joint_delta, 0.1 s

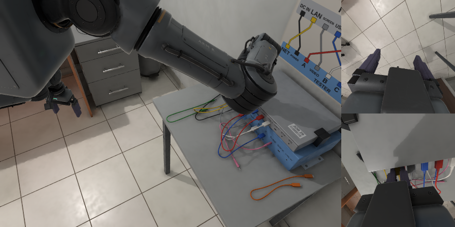R joints -5 60 -1 79 -66 -34 122, 370 -614 902, 11 -16 -98, -80 -60 0, 14. L joints -23 13 -37 110 37 -82 2, 221 119 821, 0 0 -100, 0 -100 0, 94. Torso joints 576. Base. Camera -342 -443 1604, 63 12 -77, 19 -98 1

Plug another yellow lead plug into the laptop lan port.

R494500503504494503505486 L498501501501500501499500 B500500500
